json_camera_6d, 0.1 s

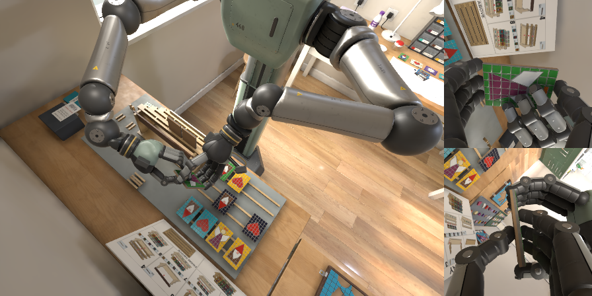R -103 76 606, 82 49 29, 56 -80 -21, 1, tips 0 -11 144, 23 8 146, 0 8 146, -23 8 146. L -80 87 605, -64 75 19, -44 -15 -88, 88, tips 0 55 145, 23 -51 146, 0 -51 146, -23 -51 146. Base. Camera 1742, 11 -50 -86
{"right": {"position": [-0.103, 0.076, 0.606], "rotation": [-0.131, -0.332, 0.934, 0.559, -0.803, -0.207], "gripper": 0.001, "thumb": [0.000, -0.011, 0.144], "index": [0.023, 0.008, 0.146], "middle": [0.000, 0.008, 0.146], "ring": [-0.023, 0.008, 0.146]}, "left": {"position": [-0.080, 0.087, 0.605], "rotation": [0.632, 0.646, -0.429, -0.442, -0.154, -0.884], "gripper": 0.088, "thumb": [0.000, 0.055, 0.145], "index": [0.023, -0.051, 0.146], "middle": [0.000, -0.051, 0.146], "ring": [-0.023, -0.051, 0.146]}, "base": [0.000, 0.000, 0.000]}

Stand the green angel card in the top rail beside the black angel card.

{"right": {"position": [-0.112, 0.073, 0.610], "rotation": [-0.137, -0.324, 0.936, 0.563, -0.803, -0.196], "gripper": 0.000, "thumb": [0.000, 0.014, 0.130], "index": [0.023, -0.006, 0.140], "middle": [0.000, -0.005, 0.140], "ring": [-0.023, -0.006, 0.140]}, "left": {"position": [-0.074, 0.083, 0.604], "rotation": [0.638, 0.649, -0.414, -0.432, -0.144, -0.890], "gripper": 0.099, "thumb": [0.000, 0.061, 0.145], "index": [0.023, -0.056, 0.146], "middle": [0.000, -0.056, 0.147], "ring": [-0.023, -0.057, 0.146]}, "base": [0.000, 0.000, 0.000]}
